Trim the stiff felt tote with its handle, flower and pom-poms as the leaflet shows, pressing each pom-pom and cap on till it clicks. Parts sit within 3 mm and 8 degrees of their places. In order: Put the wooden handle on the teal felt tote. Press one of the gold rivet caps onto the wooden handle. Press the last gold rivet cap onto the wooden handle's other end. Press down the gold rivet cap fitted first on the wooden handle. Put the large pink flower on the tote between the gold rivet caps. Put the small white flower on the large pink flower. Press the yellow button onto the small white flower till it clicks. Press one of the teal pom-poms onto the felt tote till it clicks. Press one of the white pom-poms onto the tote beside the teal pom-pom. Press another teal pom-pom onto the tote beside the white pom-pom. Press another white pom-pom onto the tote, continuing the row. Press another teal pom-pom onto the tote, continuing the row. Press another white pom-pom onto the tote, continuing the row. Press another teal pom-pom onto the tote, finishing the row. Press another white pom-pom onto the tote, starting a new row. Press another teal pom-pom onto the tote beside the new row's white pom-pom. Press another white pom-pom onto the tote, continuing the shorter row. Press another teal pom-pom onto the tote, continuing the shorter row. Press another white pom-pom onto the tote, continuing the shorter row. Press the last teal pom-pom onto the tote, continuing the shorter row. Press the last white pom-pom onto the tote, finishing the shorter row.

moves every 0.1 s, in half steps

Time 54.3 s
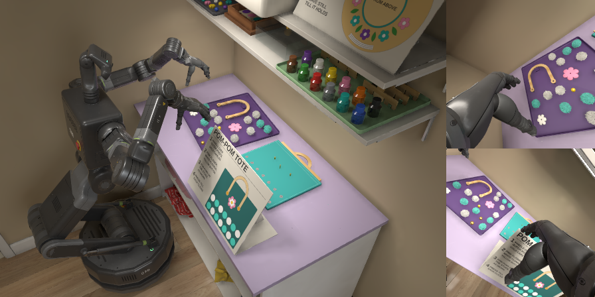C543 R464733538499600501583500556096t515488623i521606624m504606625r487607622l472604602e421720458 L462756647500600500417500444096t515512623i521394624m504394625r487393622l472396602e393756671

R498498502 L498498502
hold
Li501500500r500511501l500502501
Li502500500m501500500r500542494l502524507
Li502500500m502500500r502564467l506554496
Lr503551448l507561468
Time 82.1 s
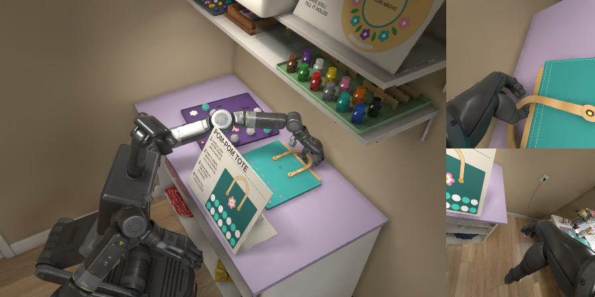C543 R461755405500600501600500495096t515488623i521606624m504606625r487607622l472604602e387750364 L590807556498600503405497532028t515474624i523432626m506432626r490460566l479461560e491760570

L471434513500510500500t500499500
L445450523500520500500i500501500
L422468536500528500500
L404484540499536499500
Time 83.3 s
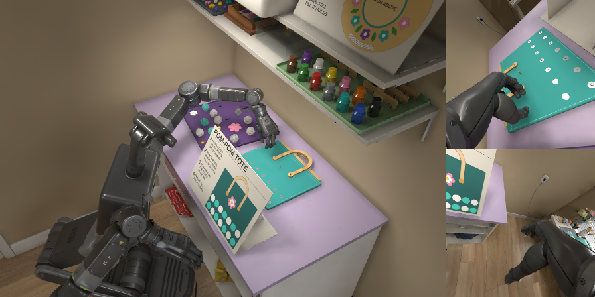C543 R461755405500600501600500495096t515488623i521606624m504606625r487607622l472604602e387750364 L537798578502600502448499585026t515473624i523433625m506433625r490460566l479461560e455756618

L392498544498540504500e430526542
L392498544500540503500
L392498544500542503500
L393498546499542501500
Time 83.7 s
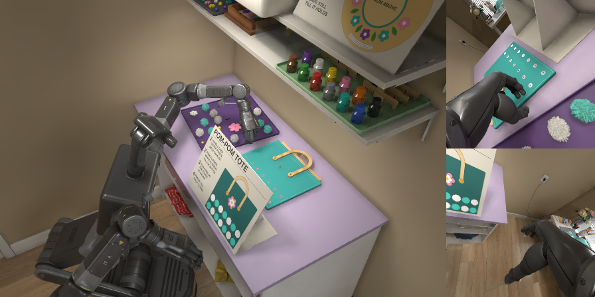C543 R461755405500600501600500495096t515488623i521606624m504606625r487607622l472604602e387750364 L517798586502600502473499596026t515473624i523433625m506433625r490460566l479461560e441763626

L391498547500542503500
L390500545500542503500
L390498545500542503500
L392498544498540504500
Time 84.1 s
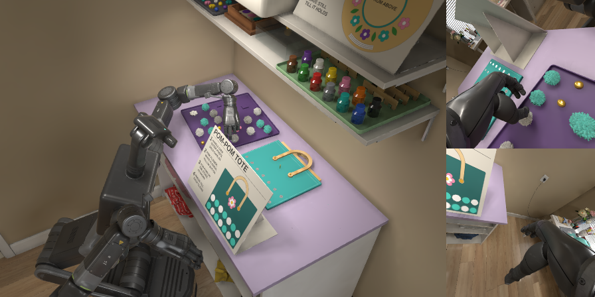C543 R461755405500600501600500495096t515488623i521606624m504606625r487607622l472604602e387750364 L495798595502600501500499600026t515473624i523433625m506433625r490460566l479461560e428771630

L402498540498536504500
L418500534500532503500
L445498523500522503500
L473498511
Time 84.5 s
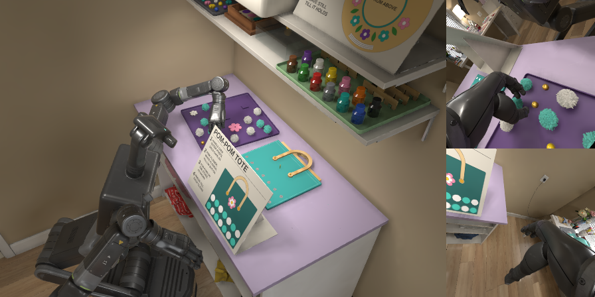C543 R461755405500600500600500495096t515488623i521606624m504606625r487607622l472604602e387750364 L481798601501600500519500598026t515473624i523433625m506433625r490460566l479461560e420778632

L493498504500504503500
hold
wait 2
L499498499
L500498497
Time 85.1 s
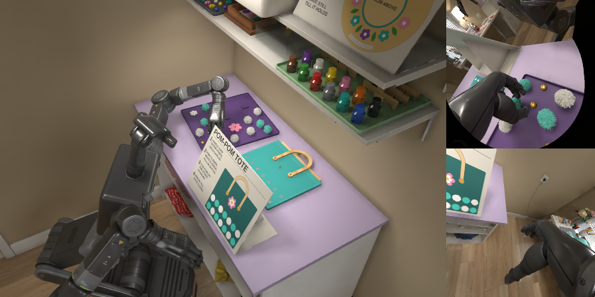C543 R461755405500600500600500495096t515488623i521606624m504606625r487607622l472604602e387750364 L481798601500600500520500598026t515473624i523433625m506433625r490460566l479461560e420778632

hold
hold
hold
L500514500
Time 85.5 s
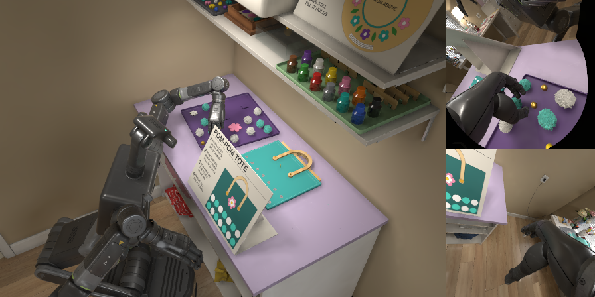C543 R461755405500600500600500495096t515488623i521606624m504606625r487607622l472604602e387750364 L481798601500600500520500598026t515473624i523433625m506433625r490460566l479461560e420777632

L500532500
L500544500
L499544499
L499542499
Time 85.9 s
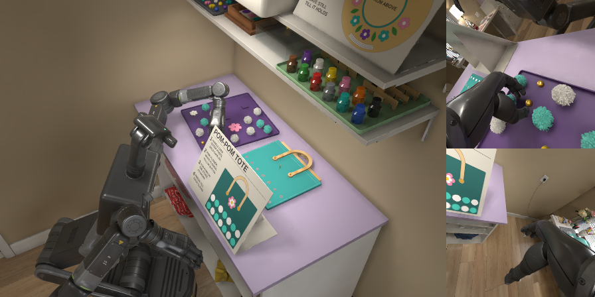C543 R461755405500600500600500495096t515488623i521606624m504606625r487607622l472604602e387750364 L481807601500600500520500598026t515473624i523433625m506433625r490460566l479461560e418779632

L499538499
L500526500
L500512500
hold
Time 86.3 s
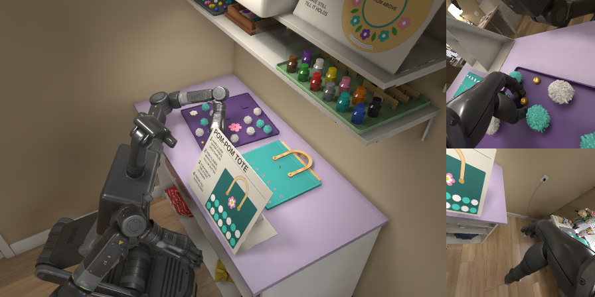C543 R461755405500600500600500495096t515488623i521606624m504606625r487607622l472604602e387750364 L481811601500600500520500598026t515473624i523433625m506433625r490460566l479461560e417780632

hold
L500502500t500498500i500503500m500502500
Lt500496500i500505500m500504500
hold
Lt500495500i500506499m500504500
Lt500496500i500507499m500504500
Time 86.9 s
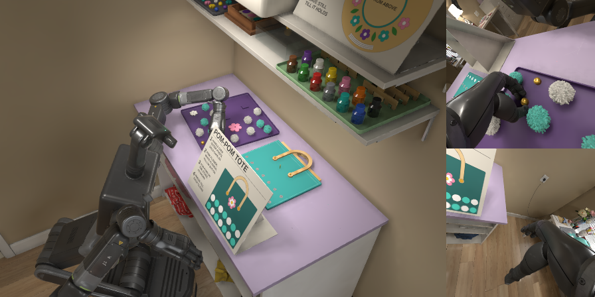C543 R461755405500600501600500495096t515488623i521606624m504606625r487607622l472604602e387750364 L481811601500600499520501598019t515470624i524435626m506437625r490460566l479461560e417780632

Lm500504500
Lt500496500i500504500m500504500
Lt500501500i500499500m500504500
Lm500504500
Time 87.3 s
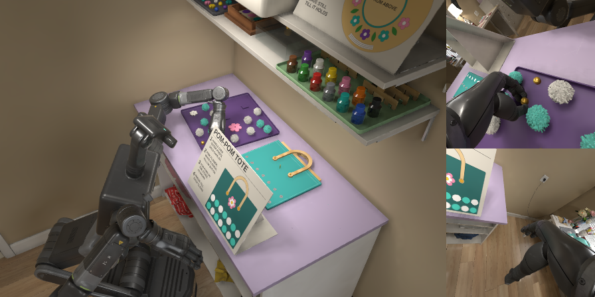C543 R461755405500600501600500495096t515488623i521606624m504606625r487607622l472604602e387750364 L481811601500600500520500598012t515468624i524440626m506442625r490460566l479461560e417780632

Lm500505500
Lt501495499i500503499m500501499
Lt501486496i499507498m500504497r500499498l500500498
Lt502478493i498511497m499507496r500500497
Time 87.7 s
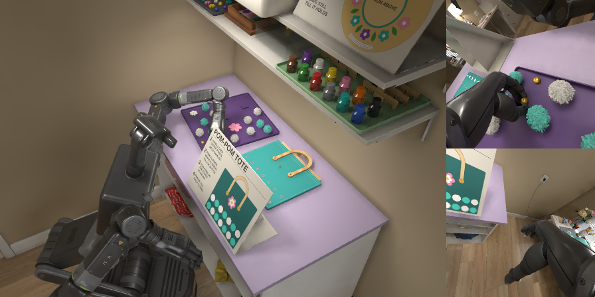C543 R461755405500600501600500495096t515488623i521606624m504606625r487607622l472604602e387750364 L481811601500600500520500598010t515468624i524441625m506444625r490460565l479461559e417780632

Lt502477492i498510497m499508496r500500497l501500497
Li498511496r500500497
Lt504480493i498512496m500505498r500500497l501499497
Lr500500497
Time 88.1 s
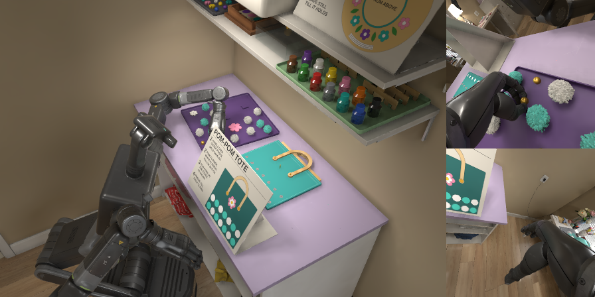C543 R461755405500600501600500495096t515488623i521606624m504606625r487607622l472604602e387750364 L481812601500600500520500598005t513464623i524441625m505447623r490460562l479461556e417780632

Lt505480492r500500497l500500498
Lr500499497l500500498
hold
L499488499
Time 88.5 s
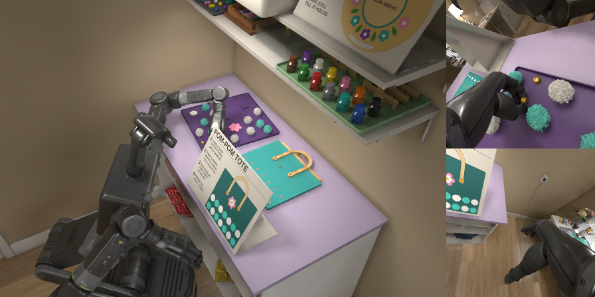C543 R461755405500600500600500495096t515488623i521606624m504606625r487607622l472604602e387750364 L482812601500600500520500598005t513464623i524441625m505447623r490459558l479460553e417780632

L499462499m500504498r500499498l500499498
L509436495501496499500i497514494
L525426486501490499500t505482493i496515494
L551440473500482500500r499499499l500499499
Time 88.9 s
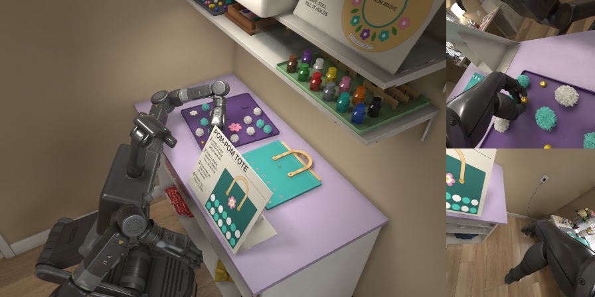C543 R461755405500600500600500495096t515488623i521606624m504606625r487607622l472604602e387750364 L483802600501600500517500599005t514463623i525439626m505447623r490458556l479459551e420777632

L579466459500472500500
L596488451500466500500
L602496449500464500500e562458485
L602498449500464500500e562456479
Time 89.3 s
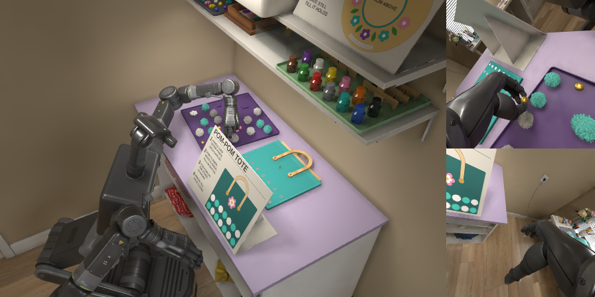C543 R461755405500600500600500495096t515488623i521606624m504606625r487607622l472604602e387750364 L501798592500600500496500600005t515463623i523439626m505447623r490458556l478458551e432770630

L600498447500462500500e562458476
L602500449500462497500e564468475
L603498447500462497500i498517494m500503499r500499500e567468469
L602498449500464497500e566466465
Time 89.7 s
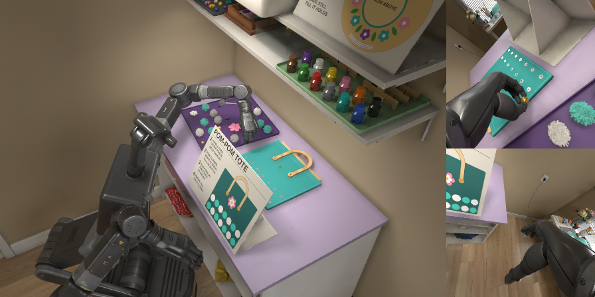C543 R461755405500600500600500495096t515488623i521606624m504606625r487607622l472604602e387750364 L521798582499600500472500596005t515463623i524439626m505447623r490458556l478458551e444762625

L599498448500464497500
L600500450500462497500
L602498449500462497500
L593498454500466497500e562474449
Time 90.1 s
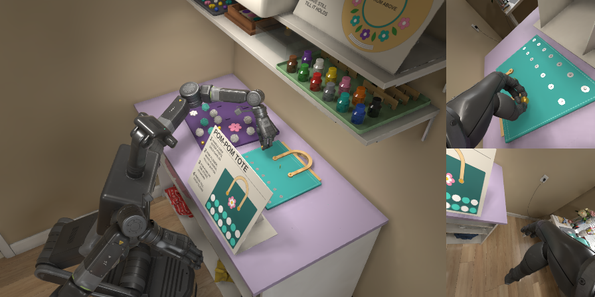C543 R461755405500600500600500495096t515488623i521606624m504606625r487607622l472604602e387750364 L541798572499600500449499586005t514463623i525440626m505447624r490457556l478458551e458757616

L576498461500472497500
L552498474500480497500
hold
L506498497
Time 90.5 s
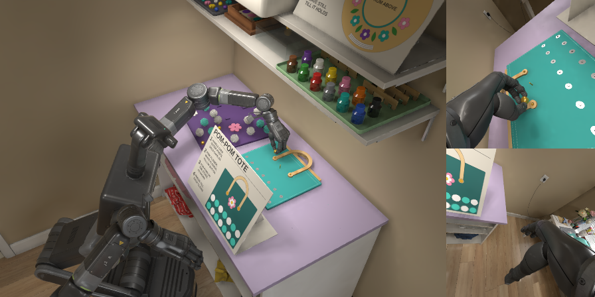C543 R461755405500600501600500495096t515488623i521606624m504606625r487607622l472604602e387750364 L552798566500600500438500578005t514463623i525439626m505447624r490457556l478458551e466754609

Li496517493m500502499
hold
L499502501
L497522503
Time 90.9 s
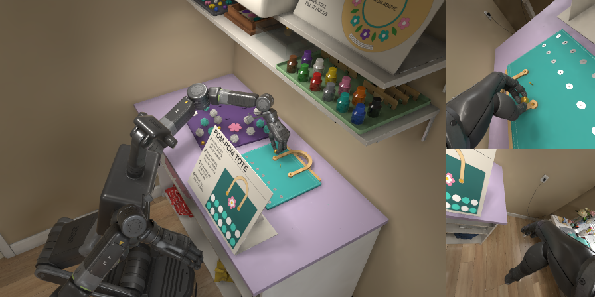C543 R461755405500600501600500495096t515488623i521606624m504606625r487607622l472604602e387750364 L552798566501600500438500578005t514463623i525440626m505447624r490457556l478458551e465754609

L497542503
L497546503
L497540503
L497532500
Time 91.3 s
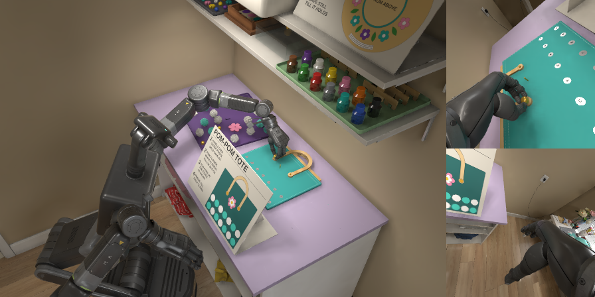C543 R461755405500600501600500495096t515488623i521606624m504606625r487607622l472604602e387750364 L552807566500600500437500578005t514463623i524440626m505447624r490457556l478458551e465758611

L497528500
L499522499
L499520501t506481493i496517493m501501500
L499520501
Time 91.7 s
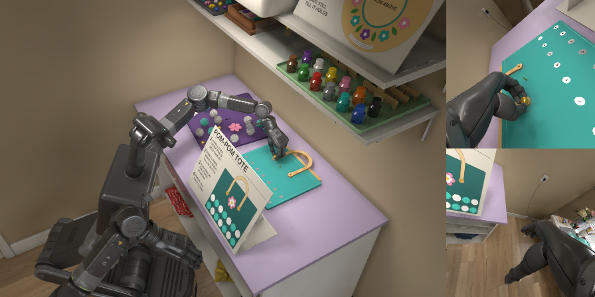C543 R461755405500600501600500495096t515488623i521606624m504606625r487607622l472604602e387750364 L552807566502600499437501578005t514464623i524441625m506448623r490457556l478458551e465759611

Li497515494m501500501
hold
L499514501501500504500t504480492i498511496m499505497
L499504501e502492496
L499496501
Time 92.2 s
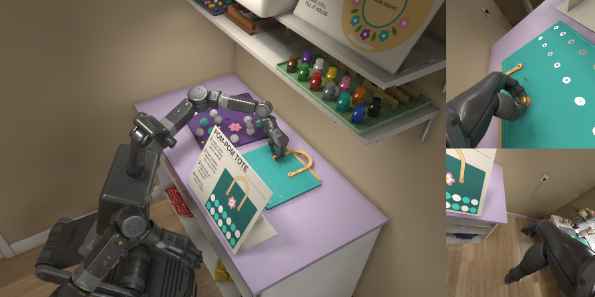C543 R461755405500600501600500495096t515488623i521606624m504606625r487607622l472604602e387750364 L552807566500600499437501578005t513464623i524441625m505448623r490457556l478458551e466759611

L499488501
L500486500
hold
Li497514495
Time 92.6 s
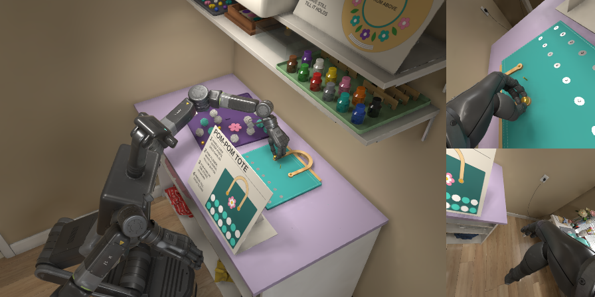C543 R461755405500600500600500495096t515488623i521606624m504606625r487607622l472604602e387750364 L552806566500600500437500578003t513463623i524440625m505450622r490457556l478458551e466758610

L496492498i497515495m501502500
Lt503488496i499510497
Lt502491497i500506498m500501500l500500501
Lt502494499i500504499m499500500r500500501
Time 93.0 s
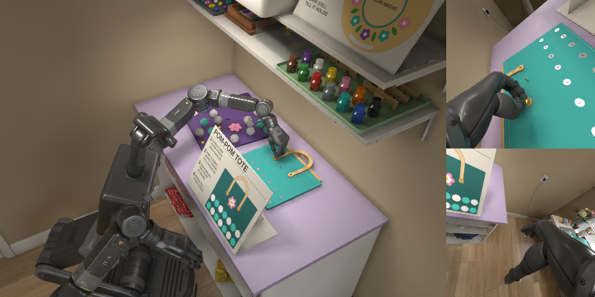C543 R461755405500600501600500495096t515488623i521606624m504606625r487607622l472604602e387750364 L552805566500600500437500578000t515458622i523445624m506449623r490457556l478458551e465757610

L496510501t501499500i500500499m500497501r500501502
L496516501t501508502i500494501m501490502r500501503l501502505
Lt500514502i501490501m501486502r500501505l501502507
Lt500515503i501490502m501487502r500501504l500501504
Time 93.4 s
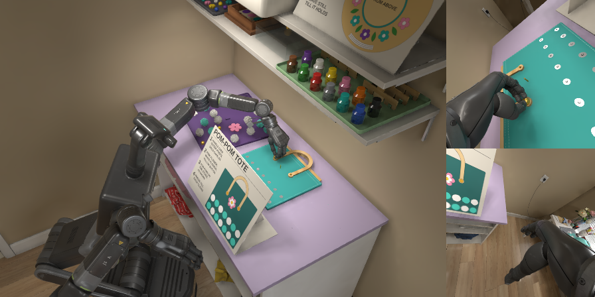C543 R461755405500600501600500495096t515488623i521606624m504606625r487607622l472604602e387750364 L552805566501600500437501578004t515460622i524440625m506441624r490458560l478460555e465757610

L497512503t500516503i500493501m500493501l500500502
Lt501510501i500498500r500500502l500500502
Lt500502500r500500502l501501503
Lt500498500r500500502l501500502
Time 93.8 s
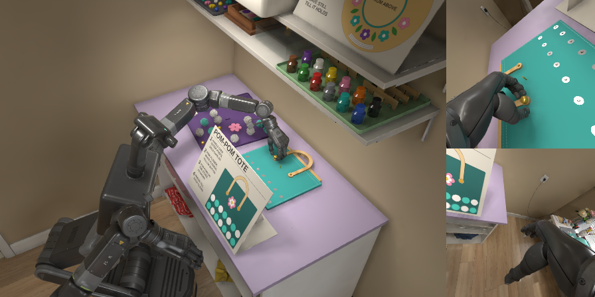C543 R461755405500600501600500495096t515488623i521606624m504606625r487607622l472604602e387750364 L552807566500600500437500578026t515475624i524434625m506434625r490459563l478461559e465758611

Lr500500502l501500501
L499498499
Lr500501501
Lr500501501
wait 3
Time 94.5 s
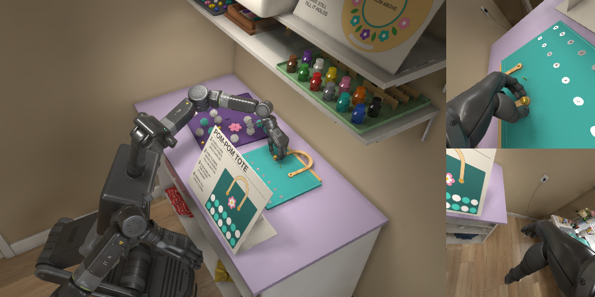C543 R461755405500600501600500495096t515488623i521606624m504606625r487607622l472604602e387750364 L552807566500600500437500578024t515473625i524434625m506434625r490460566l479461560e465758611

Le503520503
Le501534507
Le505540506
Le504538504
